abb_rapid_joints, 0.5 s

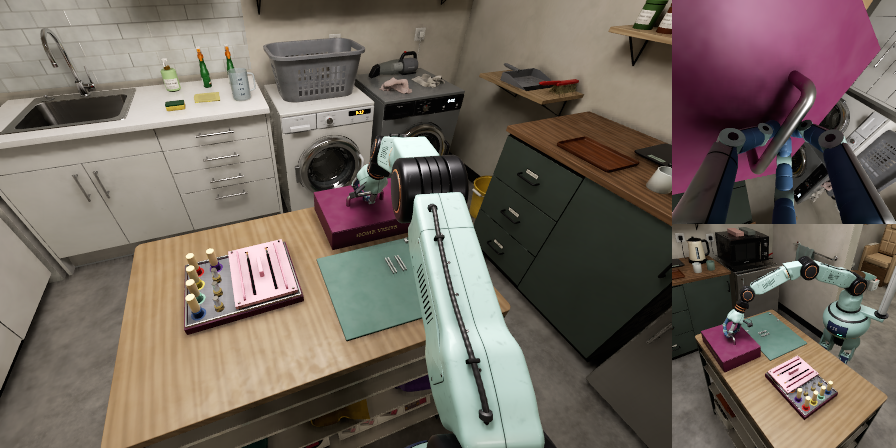R joints 32 60 51 16 37 -26, 688 -398 109, 48 -14 -87, 83 -25 50, 8, tips 0 -14 148, 10 6 147, -10 6 147. Torso joints 313. Base. Head -34 41. Camera 38 162 724, 62 -42 -66, -57 -82 0
MoveAbsJ [32.1,60.2,51.0,16.4,36.7,-25.6], vmax, fine, tool0;
g_MoveTo 8.2;
Set_thumb [0.0,-13.8,147.5];
Set_index [9.7,5.6,147.2];
Set_middle [-9.6,5.7,147.2];
Set_torso [313.4];
Set_base [0.0,0.0,0.0];
Set_head [-34.4,41.3];

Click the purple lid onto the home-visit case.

MoveAbsJ [31.9,57.7,52.0,15.7,38.0,-24.7], vmax, fine, tool0;
g_MoveTo 5.3;
Set_thumb [0.0,6.0,135.2];
Set_index [-13.8,-7.8,128.9];
Set_middle [13.3,-7.9,128.9];
Set_base [0.0,0.1,0.0];
